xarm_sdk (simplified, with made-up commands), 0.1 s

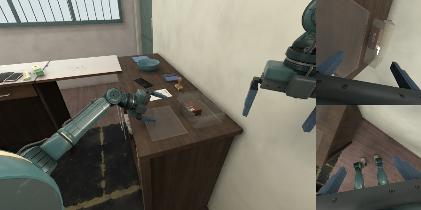R 478 -75 251, 0 0 -100, 0 -100 0, 110. L 600 286 78, 63 -62 -46, 33 -32 89, 110. Camera 108 40 476, 73 37 -57, 45 -89 0
right.set_servo_cartesian([477.9, -74.9, 251.0, 180.0, 0.0, 0.0])
right.set_gripper_position(850)
left.set_servo_cartesian([600.5, 286.1, 77.6, 117.3, 0.3, 45.4])
left.set_gripper_position(850)

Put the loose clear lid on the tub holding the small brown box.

right.set_servo_cartesian([477.7, -75.1, 251.1, 180.0, 0.0, 0.0])
left.set_servo_cartesian([601.5, 287.5, 64.5, 117.4, 0.2, 45.5])
